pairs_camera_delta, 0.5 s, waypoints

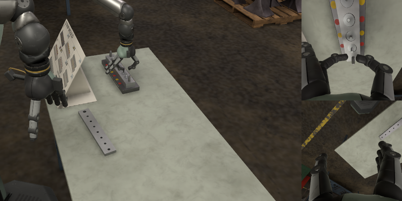R -285 44 896, -6 80 60, 19 -58 79, 126, tips 0 -75 145, 23 74 147, 0 74 147, -23 74 147. L -127 -159 1707, -5 80 60, 96 -12 24, 17, tips 0 19 129, 23 -99 132, 0 -16 131, -23 -102 129. Base. Camera 1008, 6 -80 -60

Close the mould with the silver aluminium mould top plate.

R: position x=+0 y=+0 z=+0 rotation rx=+0.1 ry=+0.0 rz=+0.0 | L: position x=+0 y=+0 z=+0 rotation rx=+0.1 ry=-0.3 rz=-0.5 grip=+109 thumb thumb_x=+0 thumb_y=+56 thumb_z=+17 index index_x=+0 index_y=+26 index_z=+15 middle middle_x=+0 middle_y=-53 middle_z=+17 ring ring_x=+0 ring_y=+29 ring_z=+18 | base forward=+0 left=+0 turn_left=+0.0
